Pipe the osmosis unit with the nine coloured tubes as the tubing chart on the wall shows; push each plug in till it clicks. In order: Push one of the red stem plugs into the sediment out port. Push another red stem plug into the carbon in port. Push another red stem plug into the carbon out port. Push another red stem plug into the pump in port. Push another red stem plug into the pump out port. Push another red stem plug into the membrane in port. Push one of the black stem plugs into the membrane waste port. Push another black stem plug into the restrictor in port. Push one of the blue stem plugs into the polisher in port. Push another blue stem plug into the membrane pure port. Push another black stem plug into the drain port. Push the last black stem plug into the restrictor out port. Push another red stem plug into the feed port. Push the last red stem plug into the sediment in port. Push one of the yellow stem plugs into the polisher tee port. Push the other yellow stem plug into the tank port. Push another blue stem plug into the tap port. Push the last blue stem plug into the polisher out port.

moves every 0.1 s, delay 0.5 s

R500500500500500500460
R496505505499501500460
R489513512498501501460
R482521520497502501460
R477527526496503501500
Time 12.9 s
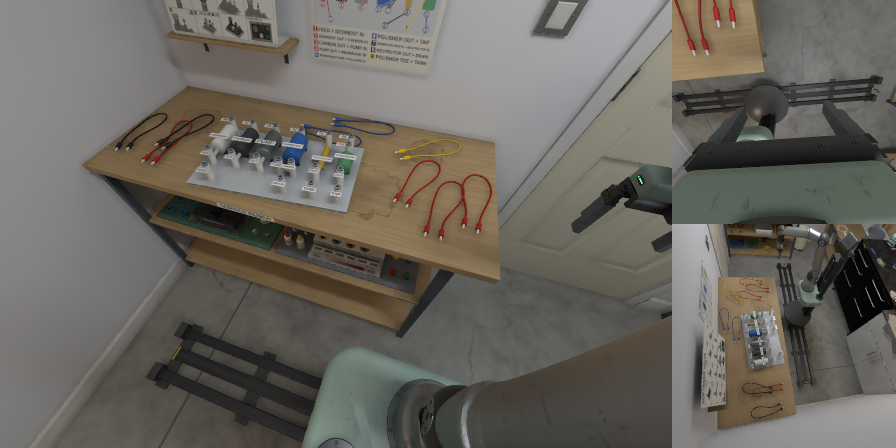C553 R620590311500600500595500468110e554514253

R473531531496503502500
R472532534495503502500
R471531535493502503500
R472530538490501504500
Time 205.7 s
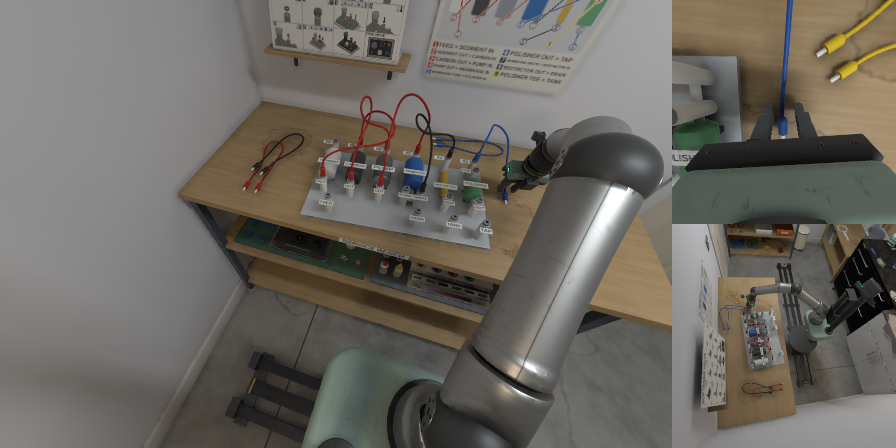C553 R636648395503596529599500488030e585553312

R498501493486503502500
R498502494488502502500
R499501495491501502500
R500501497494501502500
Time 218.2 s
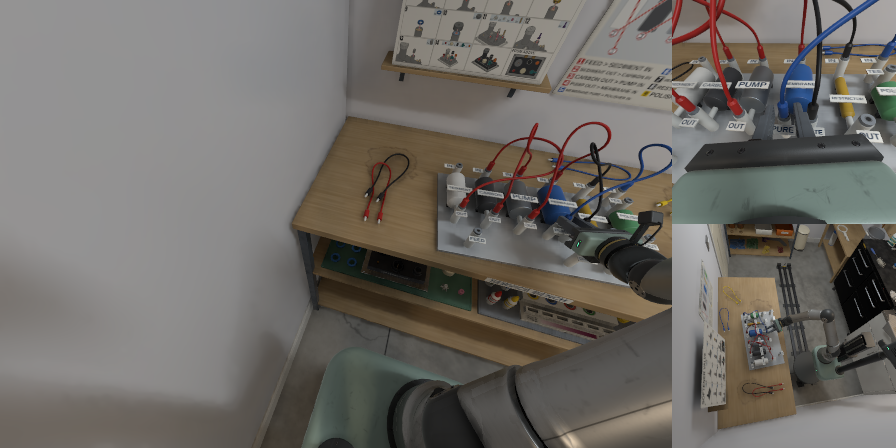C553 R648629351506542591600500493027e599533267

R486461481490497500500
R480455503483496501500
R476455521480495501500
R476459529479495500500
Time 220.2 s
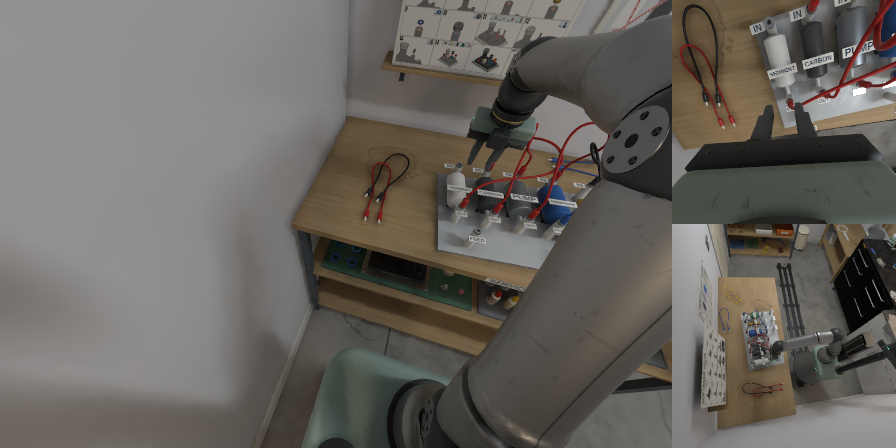C553 R585604374503600507591500458030e560522282

R460534521484510514500
R464533517487509512500
R470529511491507510500
R476525505494506508500
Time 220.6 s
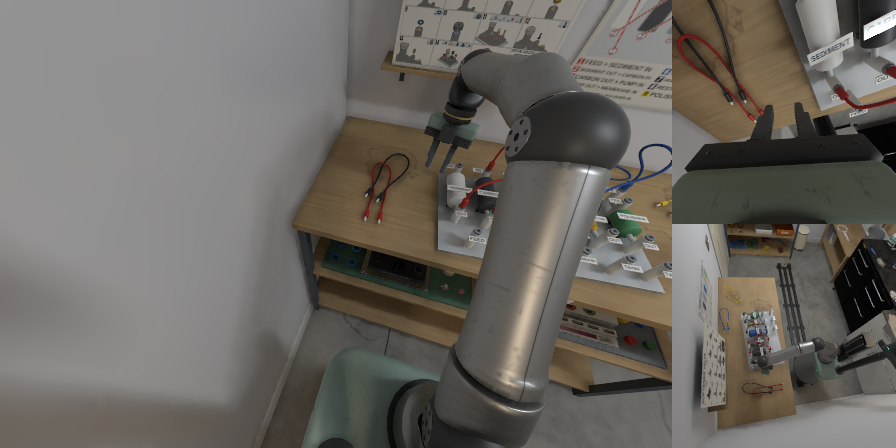C553 R565618386484596477581499441030e562540308

R482520501496504505500
R488515498498502503500
R494508498
hold
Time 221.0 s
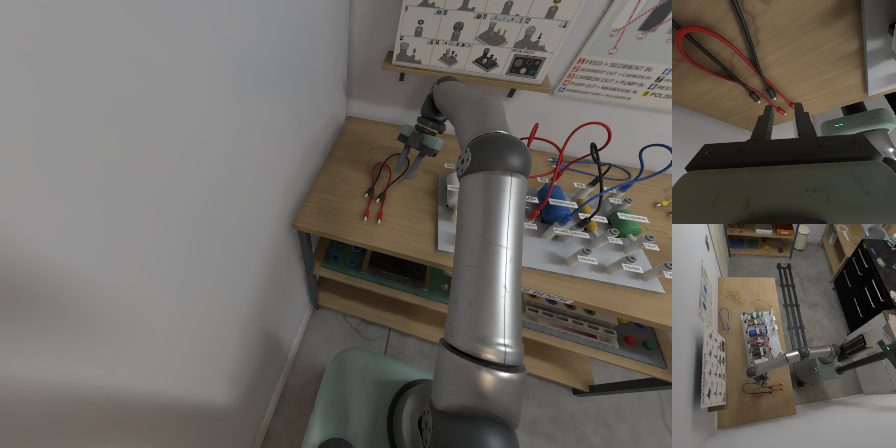C553 R548633394462584460571499430030e562565328

hold
hold
R501503511500496500500
R501507521500492500500
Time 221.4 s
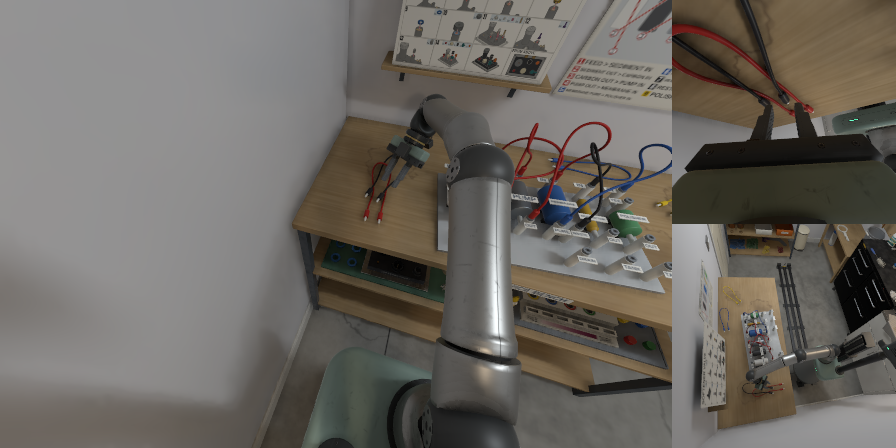C553 R541641394455579458568500426030e562573331

R500512518500492500500
R498513510500494500500
R500511506
R501508503
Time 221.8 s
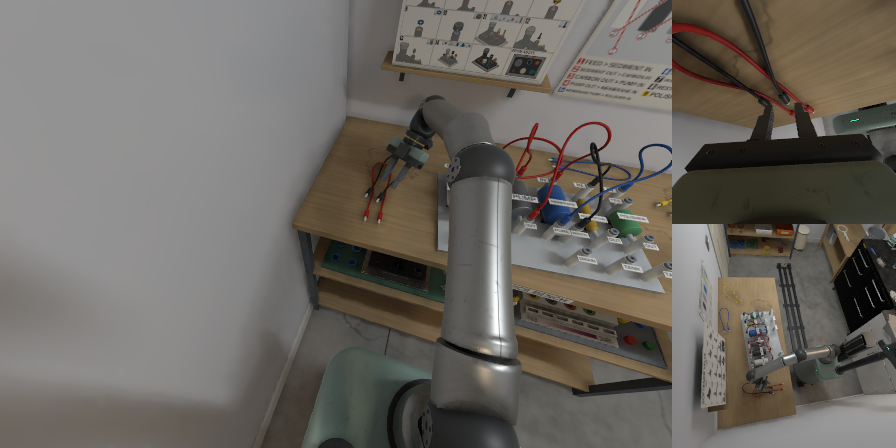C553 R541641395455579458568500427030e562572332

hold
hold
hold
hold
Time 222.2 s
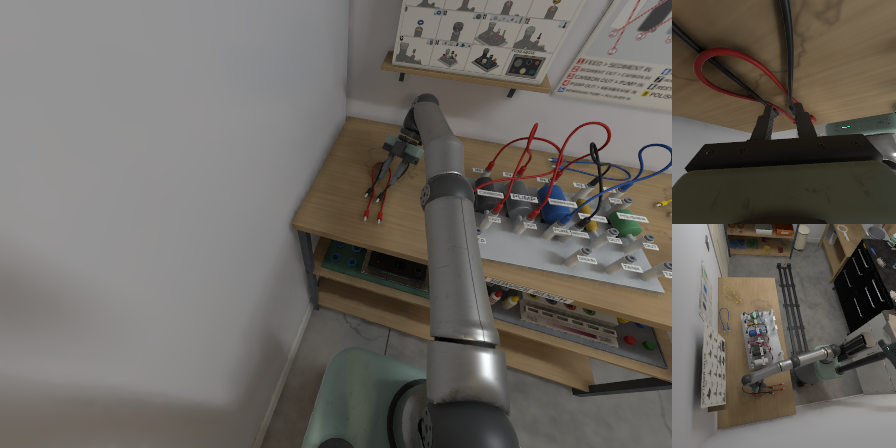C553 R541646402459579454575500434030e557595338

R500501500
R500503500
R501504500
R501504500
R500504500
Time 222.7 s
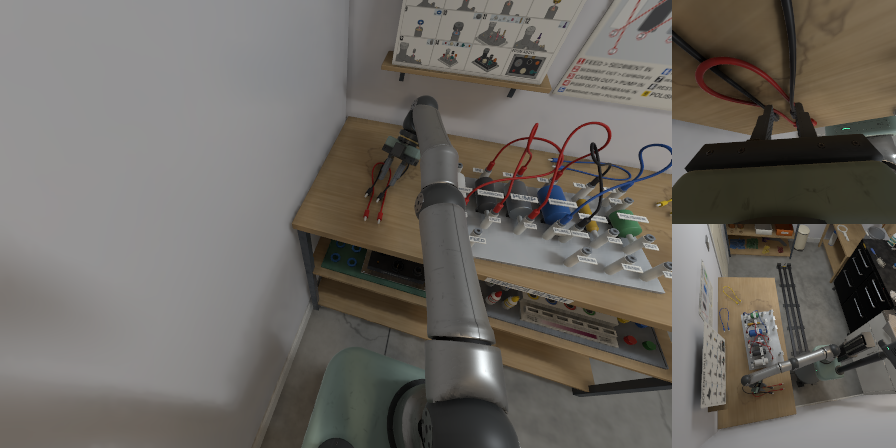C553 R541647402459579454575500434030e556602339

R500505500
R500504500
R501502498e508490499
R501500496e513478498
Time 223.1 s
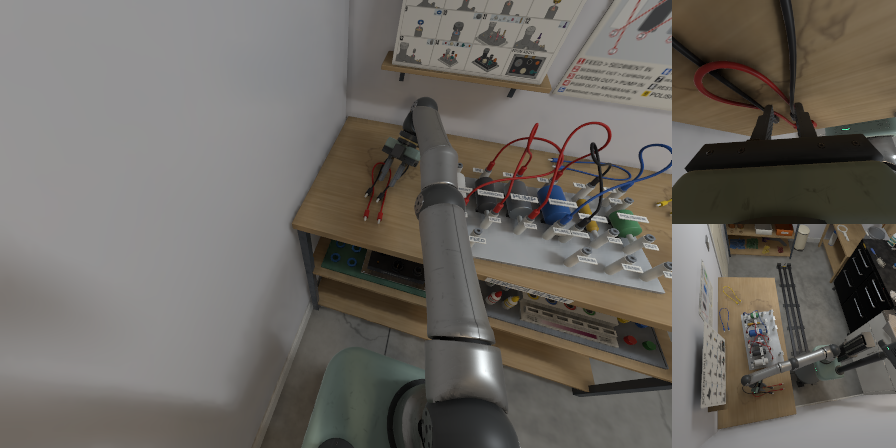C553 R542648402459579453575500434030e556603339

R500499495500499500500e512477495
R500499495e509480496
R500500495e507484497
R500500495
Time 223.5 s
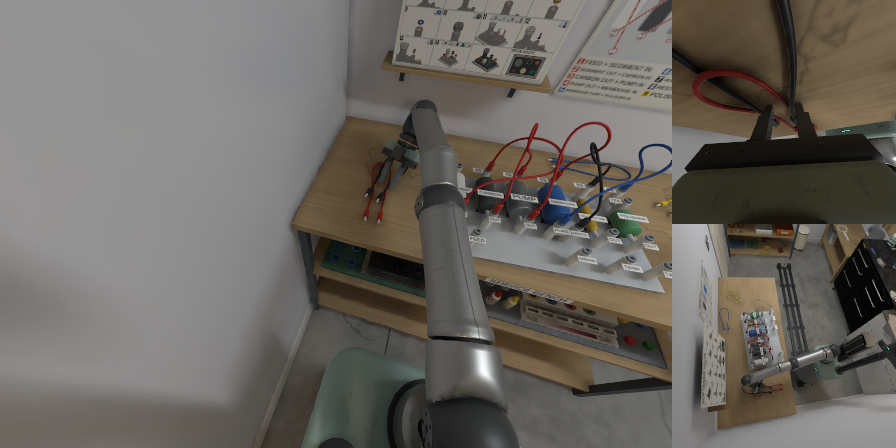C553 R542650402459579453575500434030e557603339

R500500495
R500500495
R499499495
R499500495
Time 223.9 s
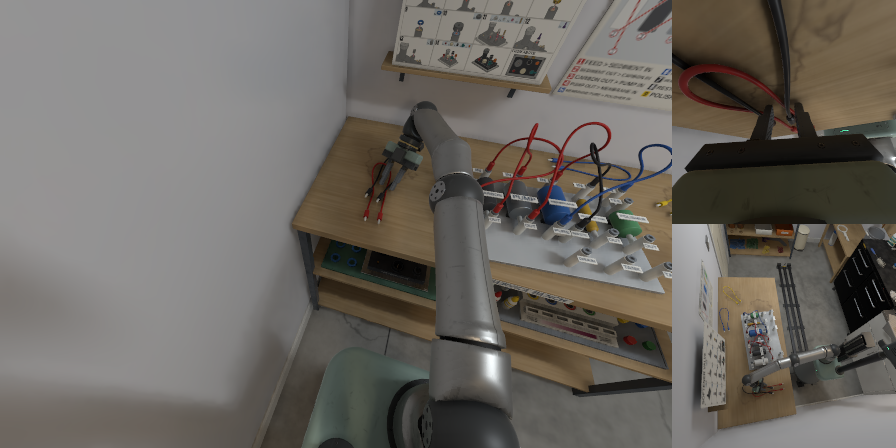C553 R542650400460578453576500435030e561595338

R499500496
R498500495
R498500495
R498499496
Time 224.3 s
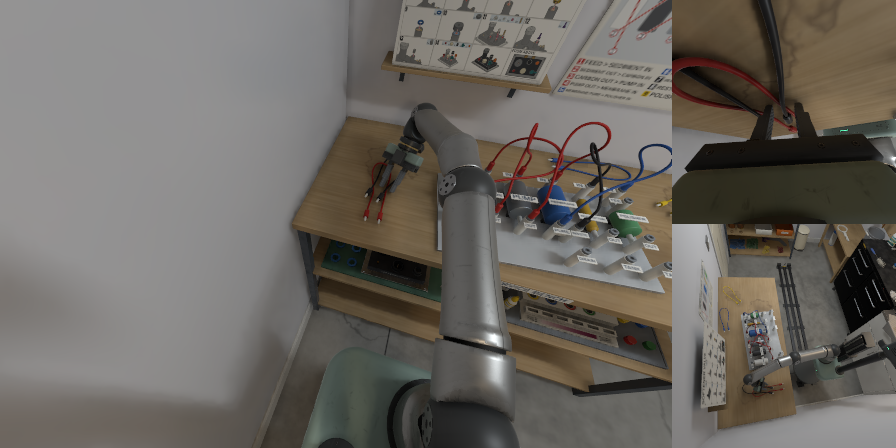C553 R542650397460579453576500435030e564589336

R497500496
R496500496
R497500496
R497500496
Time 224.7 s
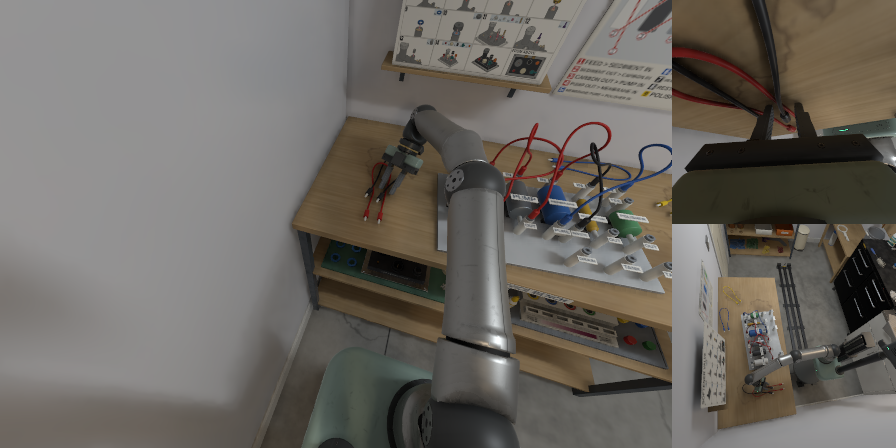C553 R541650395460579453576500435030e565584335

R497500496
R497500496
R497499496
R497499497
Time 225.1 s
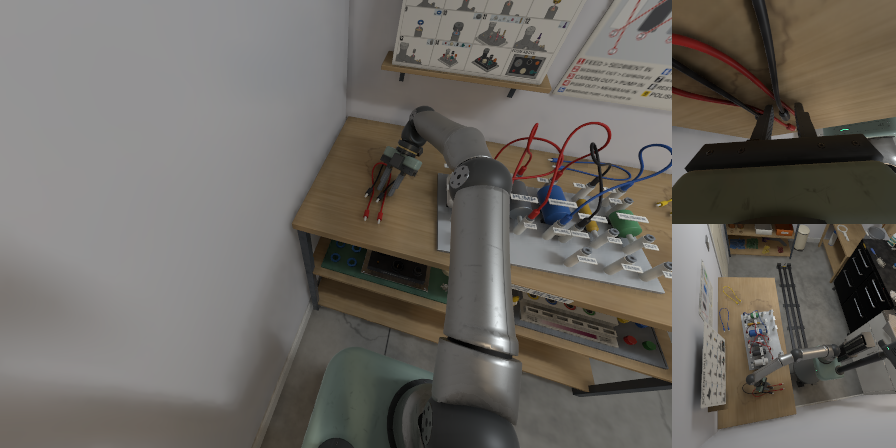C553 R540650393460579453576500435030e566581334

R497500496
R497501496
R496500496
R497500497
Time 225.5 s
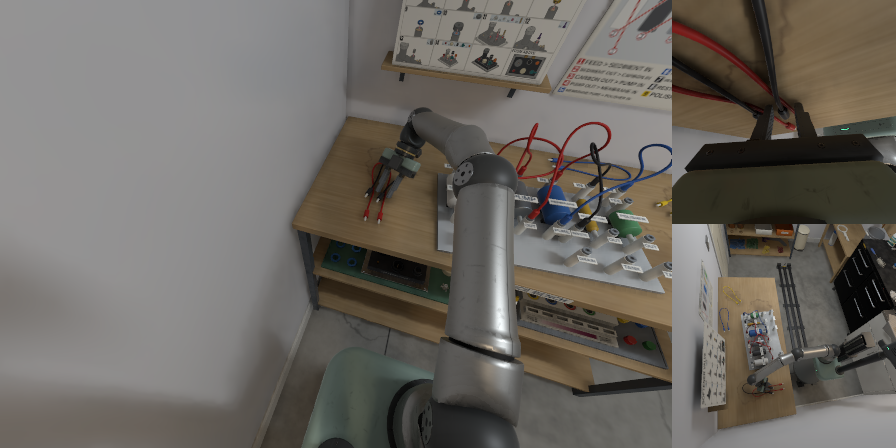C553 R538650392460578453576500435030e566578333

hold
R500500500
hold
hold
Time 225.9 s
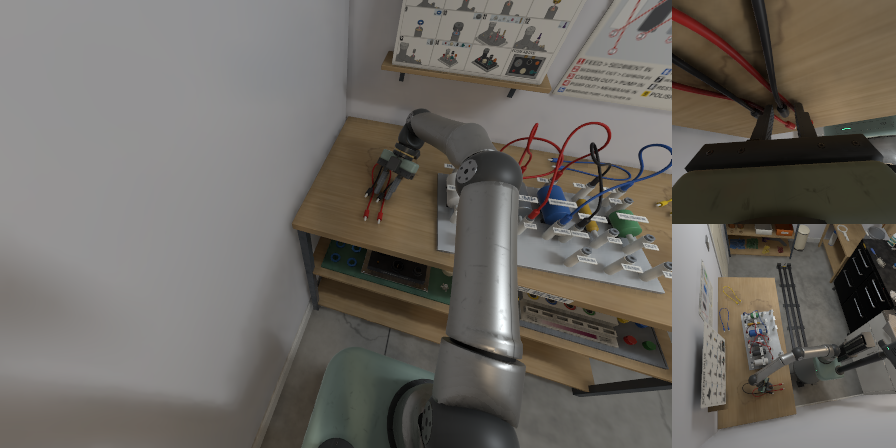C553 R537650390460578453576500435030e567576332

hold
R500500500500500500470
hold
hold
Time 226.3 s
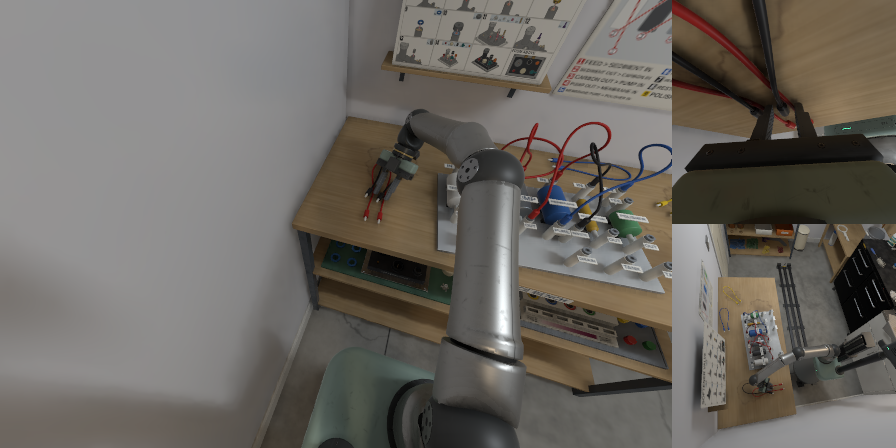C553 R536649389460579453576500435030e567575331

hold
hold
hold
R501486502
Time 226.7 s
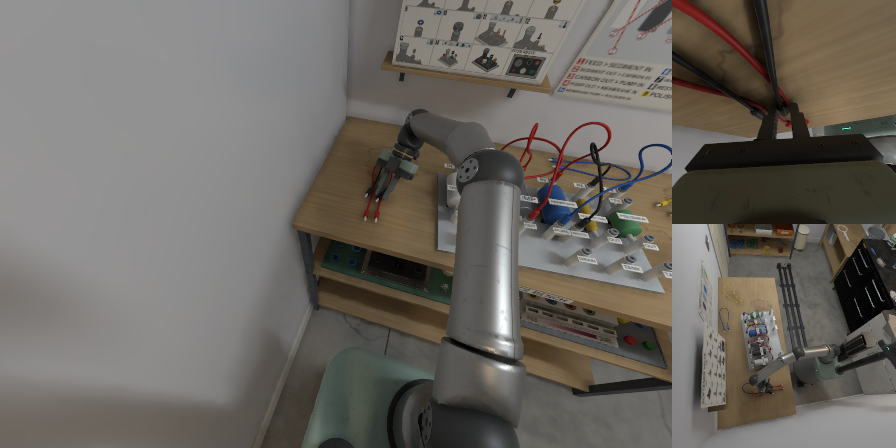C553 R536649389460578453576500435014e567575331

R503471504
R504458501502498498500
R504450496505494496500
R503447486511489493500
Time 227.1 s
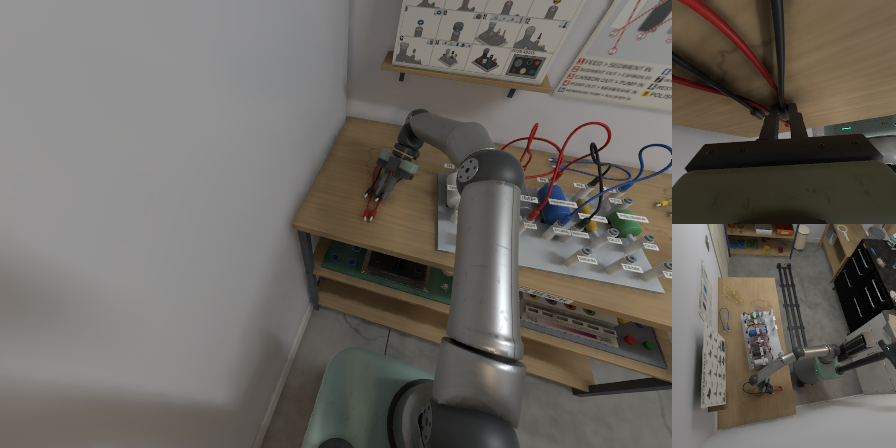C553 R536649389460579453576500435014e567575331

R502449478515485490500
R502450474518482489500
R502452473519481489500
R502454472520482491500
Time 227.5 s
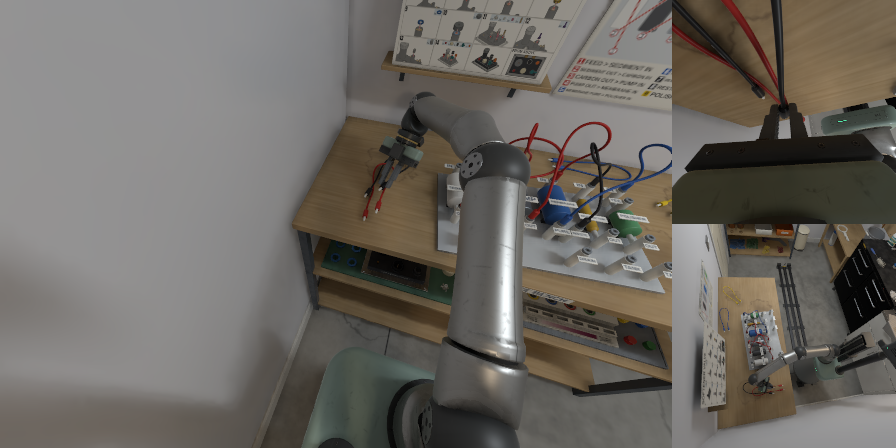C553 R538636390462580454577500437014e566570330

R501455472520482492500
R504454471519482494500
R507451470519482496500
R511450469517484497500
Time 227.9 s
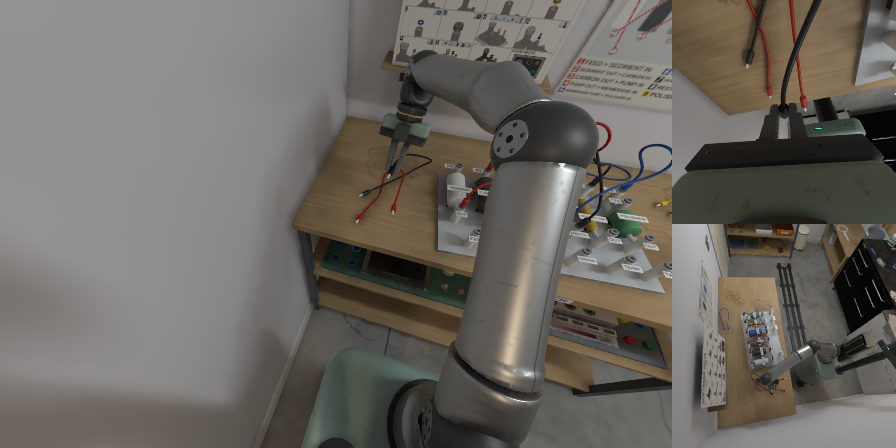C553 R539613380484594469590501457014e562545314

R513451469515486498500
R516452470513487500500
R518451470511488500500
R520452471509490500500
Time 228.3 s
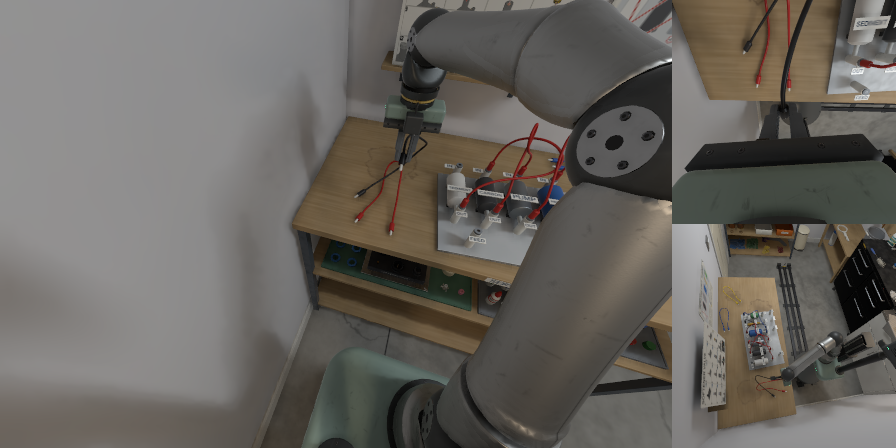C553 R540593368500600497599500484014e556523285

R521452471508491501500
R523453471507491501500
R524453471506492501500
R526454472504493501500
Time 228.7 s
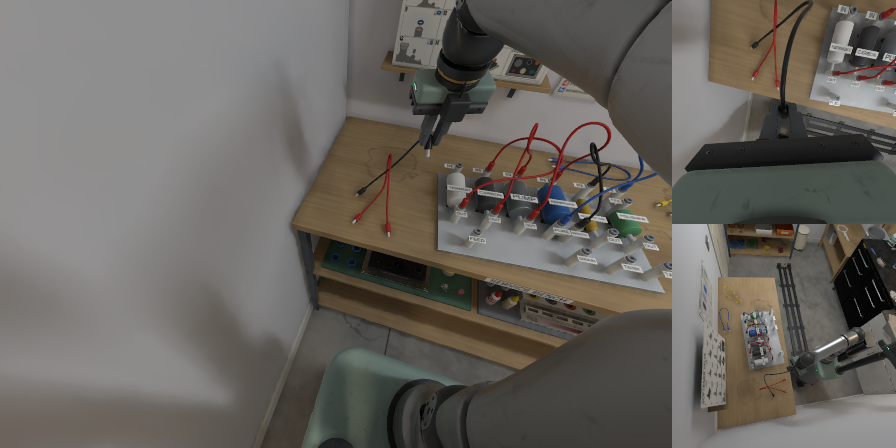C553 R547571354500598520600499505014e546514255

R527454472503493501500
R528455472503494501500
R530455472503496500500
R533458472503498500500
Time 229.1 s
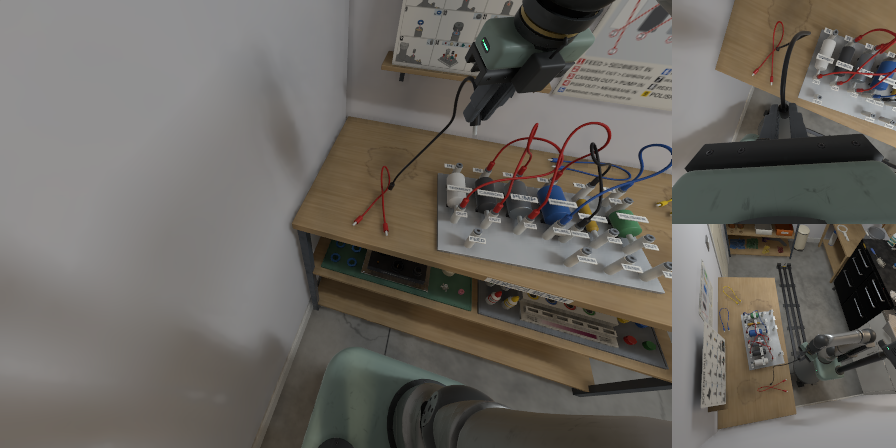C553 R556550341495595531598499519014e538514238

R536462472503500501500
R541468472503505501500
R546477472504511501500
R549492475506518501500
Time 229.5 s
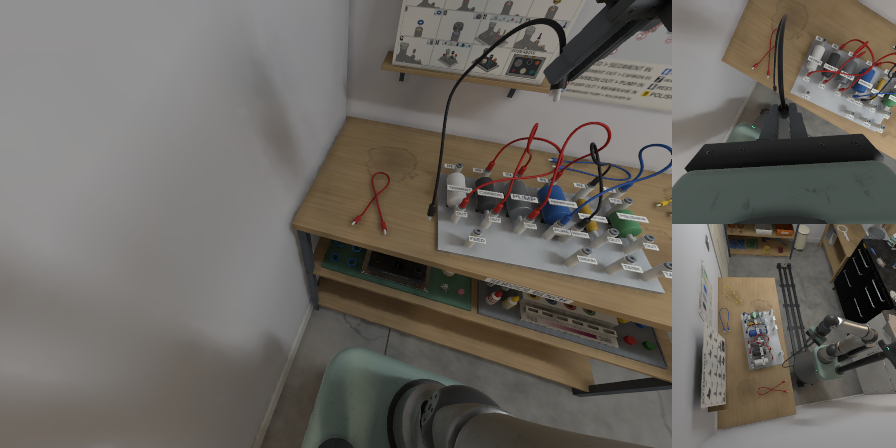C553 R568530328491593536596499528014e537515234

R549507479506524500500e492501496
R543520487505527499500
R537528493505527499500
R530531497504525499500
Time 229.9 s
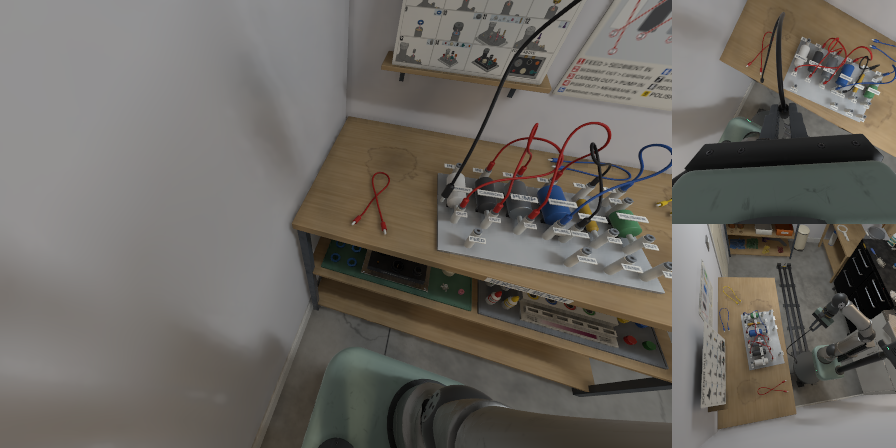C553 R585514316491591541597498524014e540514237

R524531499503523499500
R518528501502519498500
R515524501502516498500
R511520502502513499500
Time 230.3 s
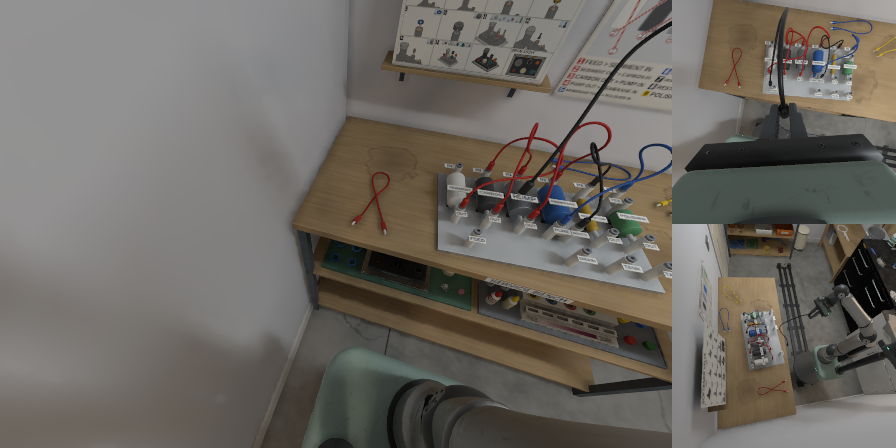C553 R605518308507587549599498489014e538514236

R508516502501510499500
R504509501
hold
R500500500
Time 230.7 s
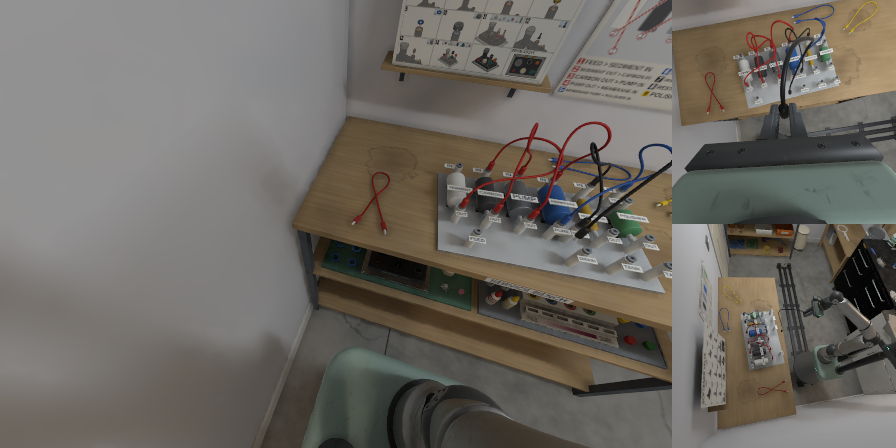C553 R615531307524584548591498458014e532515233

hold
hold
R500500500501501500500
hold
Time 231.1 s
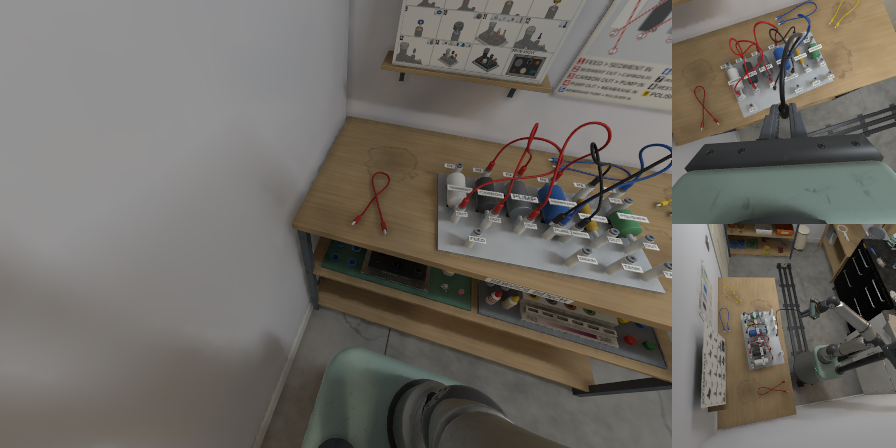C553 R618536308531583546585498448014e529516232

R500500500500500500500
hold
hold
hold
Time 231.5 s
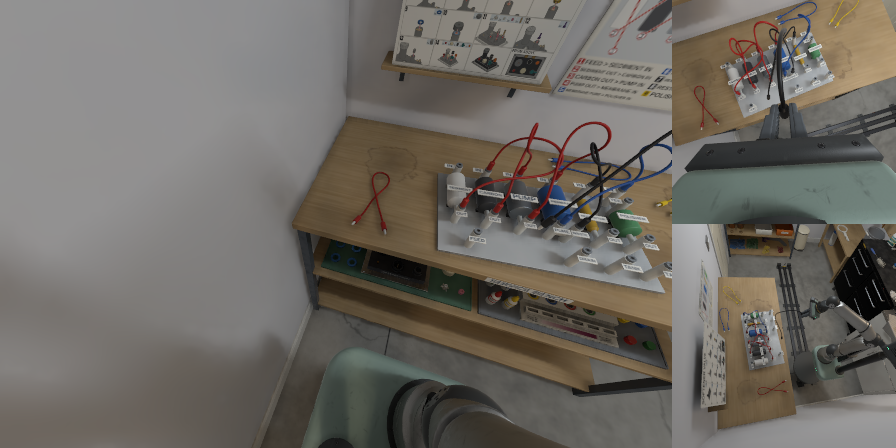C553 R618536308531583546585498448014e529516232

hold
hold
hold
hold
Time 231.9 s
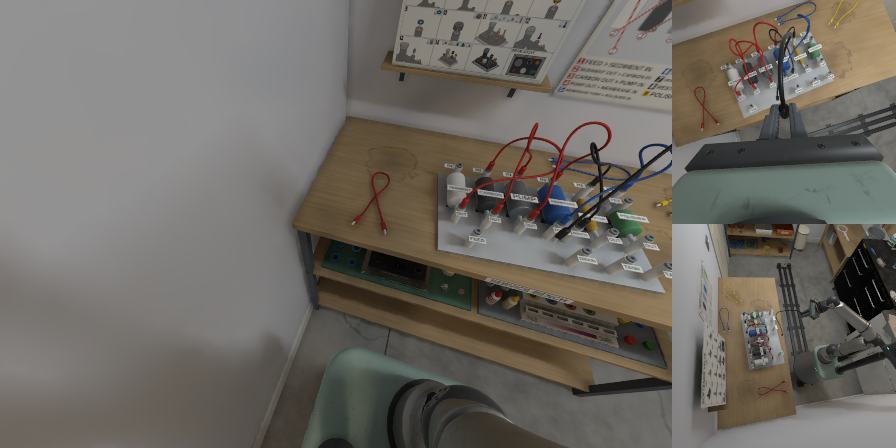C553 R618536308531583546585498447014e529516232

hold
hold
hold
hold
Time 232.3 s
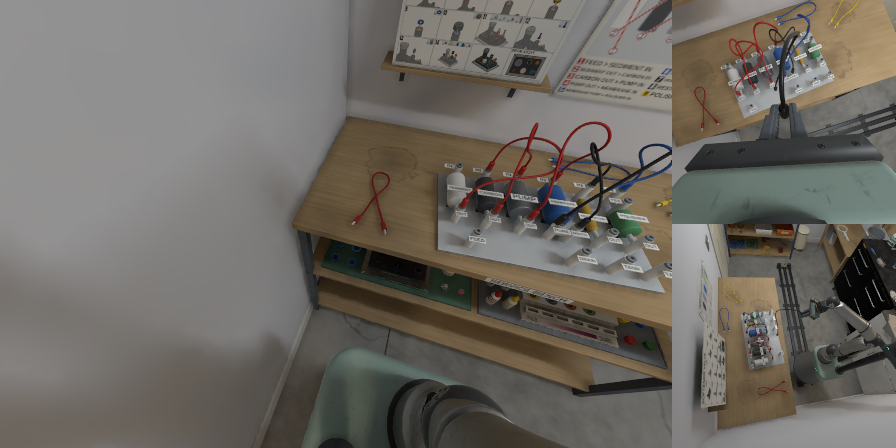C553 R618536308531583546585498447014e529516232

hold
hold
hold
hold
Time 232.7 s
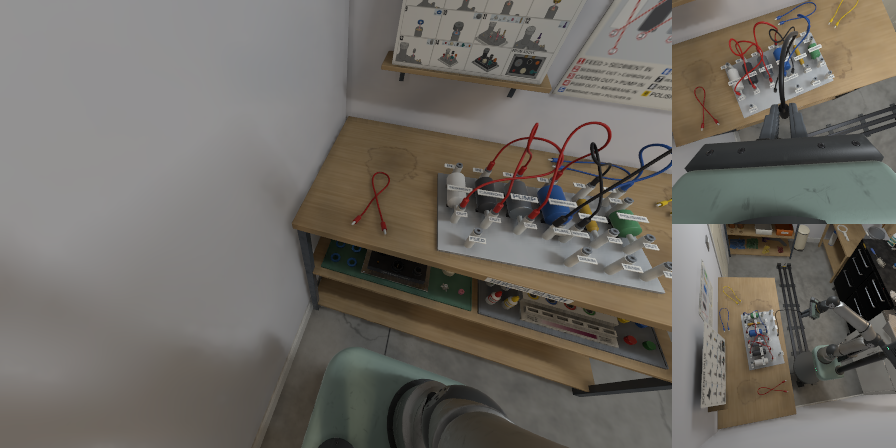C553 R618536308531583546585498447014e529516232

hold
hold
hold
hold
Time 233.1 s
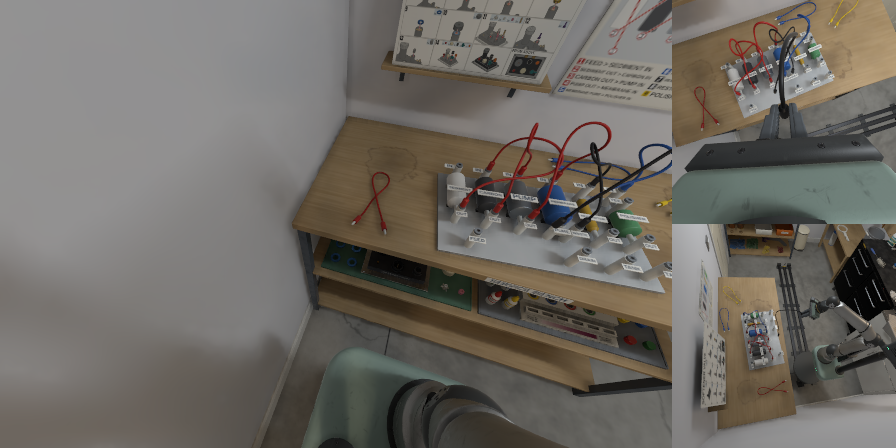C553 R618536308531583546585498447014e529516232

hold
hold
hold
hold
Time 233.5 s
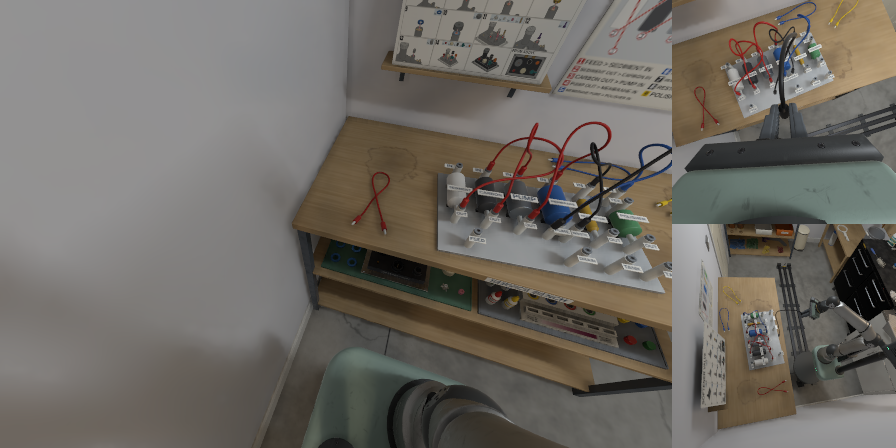C553 R618536308531583546585498447014e529516232

hold
hold
hold
hold
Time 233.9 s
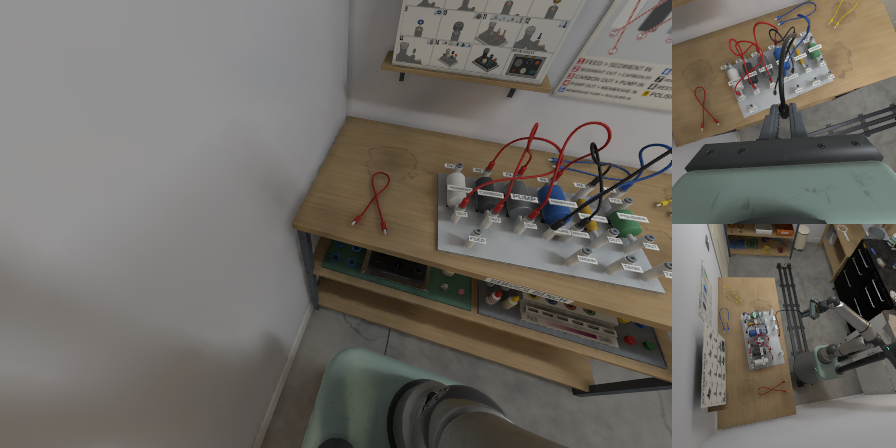C553 R618536308531583546585498447014e529516232

hold
hold
hold
R505500500500498500500
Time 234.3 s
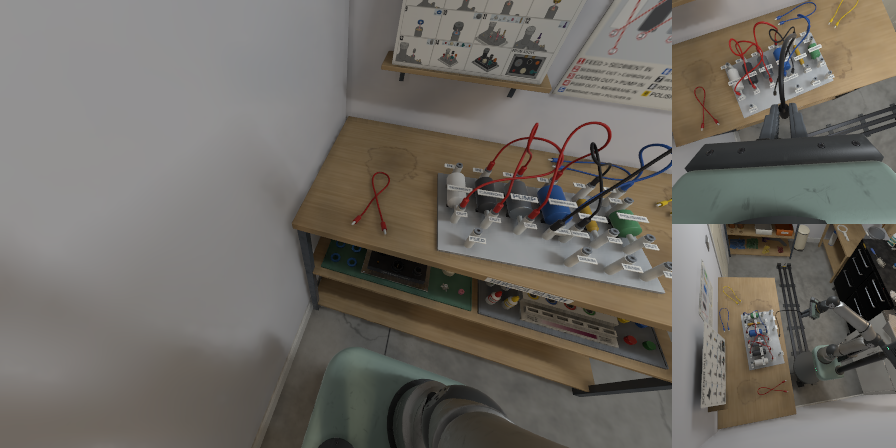C553 R618536308531583546585498447014e529516232

R510500500500496500500
R512500499500495500500
R511499499501495500500
R512499499501496500500
R512503500500496500500
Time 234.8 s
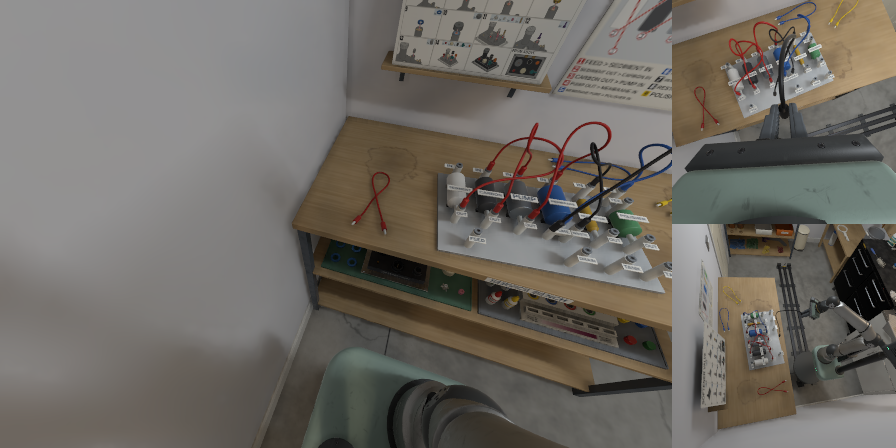C553 R618536308531583546585498448014e529516232

R512514500500495499500
R512527500500495499500
R512540499500496500500
R511548500500496500500
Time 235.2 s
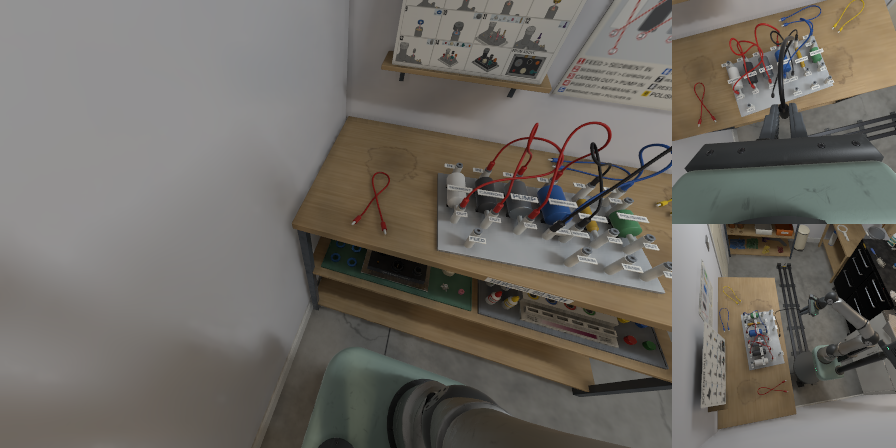C553 R623536308527583549589498454014e533515234

R510551499500496500500
R509552499500496500500
R505553500
R501553500
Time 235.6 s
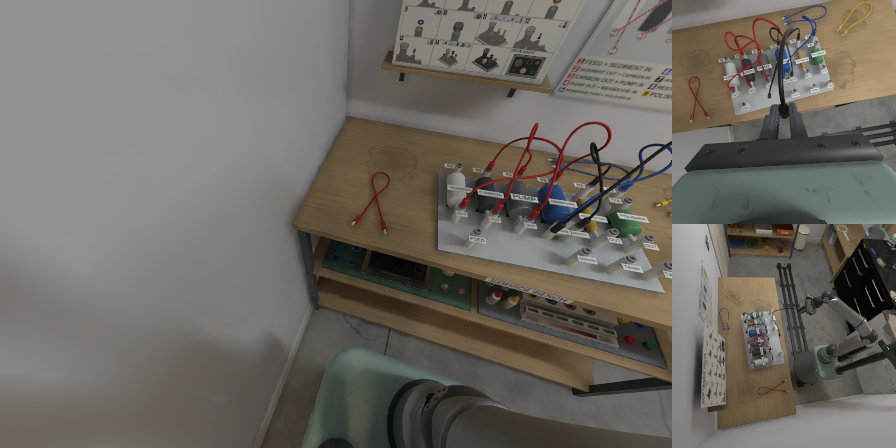C553 R629545308524583550592497461014e537514235

R500553500501501500500
R502552501
R504551506503502499500
R507549510507504497500
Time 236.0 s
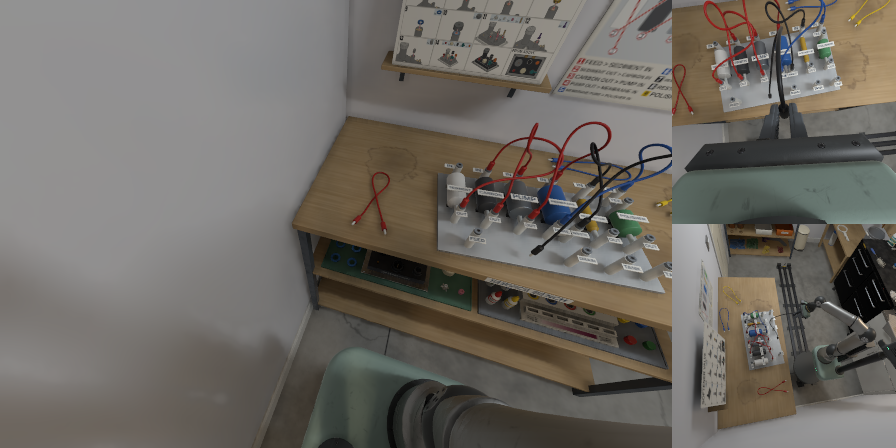C553 R633568307521583552594498466014e539514236

R512541514509506496500
R516532518510507496500
R519525522511507495500
R524517528512507494500
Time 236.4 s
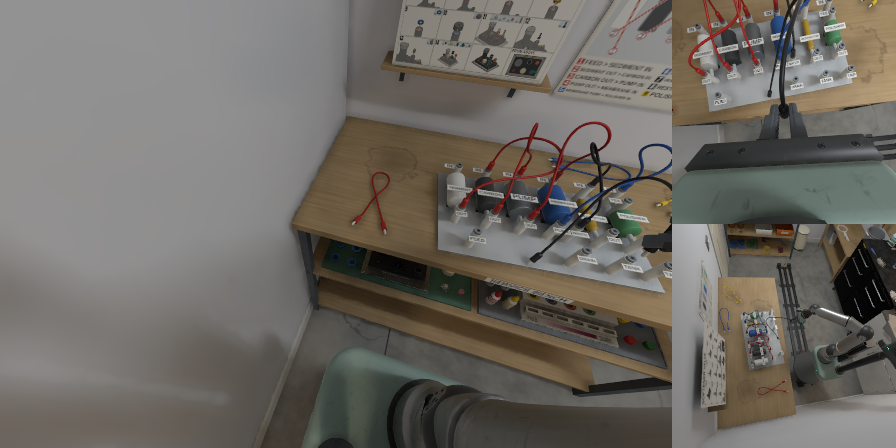C553 R634591308521582553594498465014e543514239

R527511531511508494500
R525511529509506495500
R520512524507504496500e524508522
R514512517504503497500
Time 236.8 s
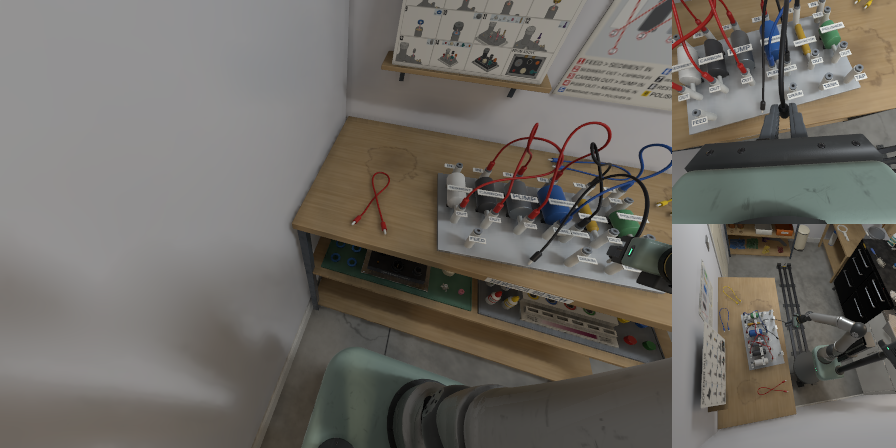C553 R639608315530573561590499457014e552514246

R509510510
R504505506
hold
hold
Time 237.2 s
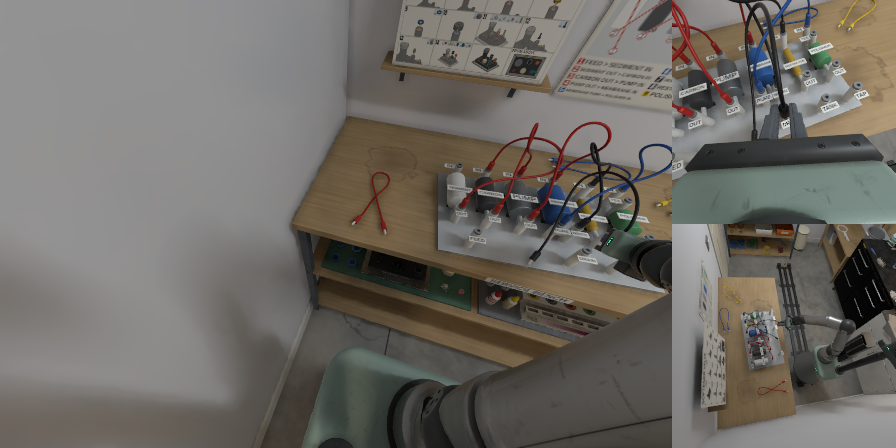C553 R650615327541562567586499448014e564516259

R500499501501500500500
hold
R500500500
hold
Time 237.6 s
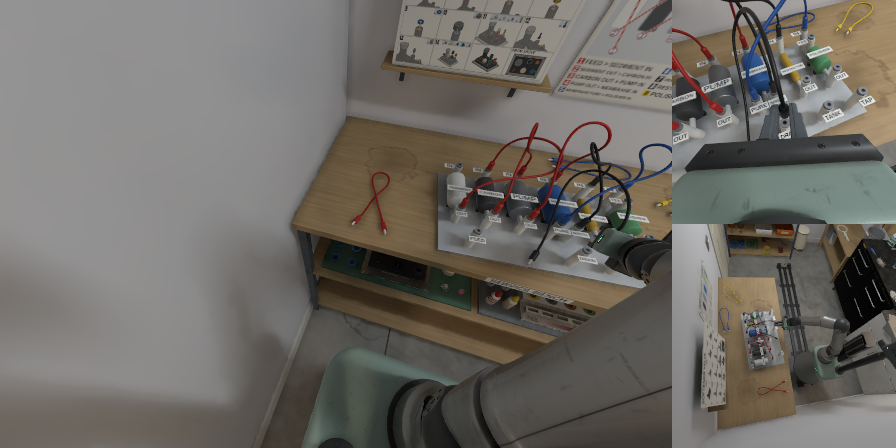C553 R653619331544559567584498446014e570519265

R500502500
R500504500
R499505500
R499505500
R500505500501500500500
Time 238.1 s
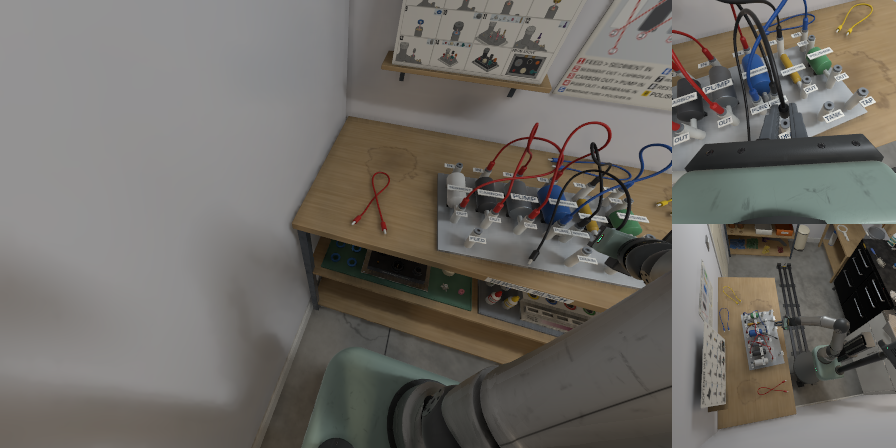C553 R653618331544559568584499446014e570519265

R500505500
R500505500
R499505501
R500505500
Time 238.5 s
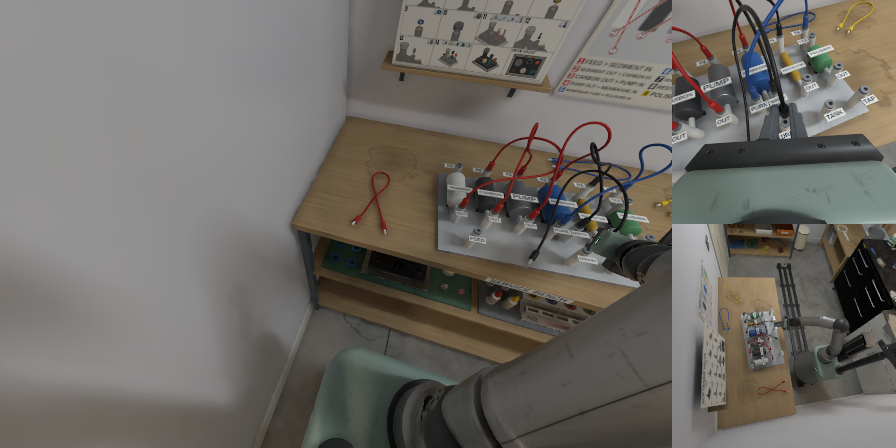C553 R653620331544559568584499446014e571519266

R500504500
R500505500
R500505500
R500505500
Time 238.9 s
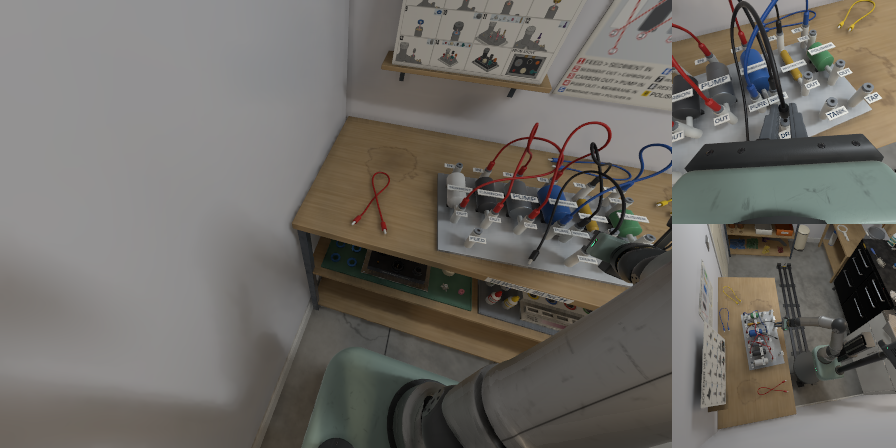C553 R653622331544558568584499446014e572520267

R500505500
R500506500
R500506501
R500507501
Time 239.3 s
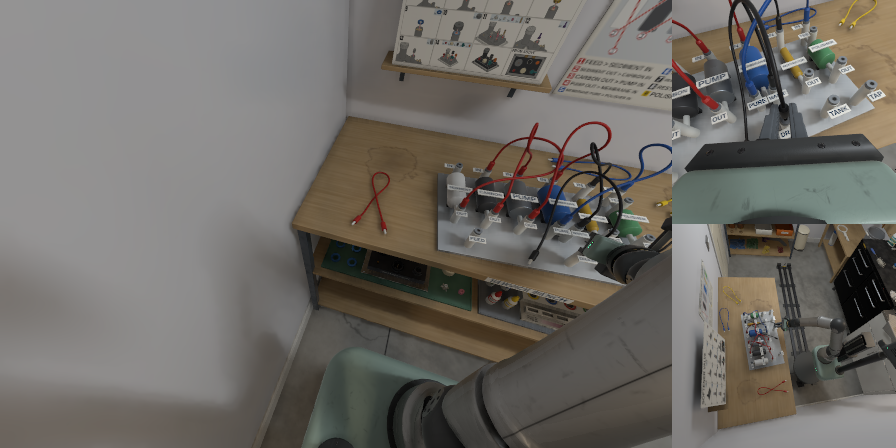C553 R653625331544558568584499446014e573521268

R500507500
R500508500
R500509501
R500510501499500501500
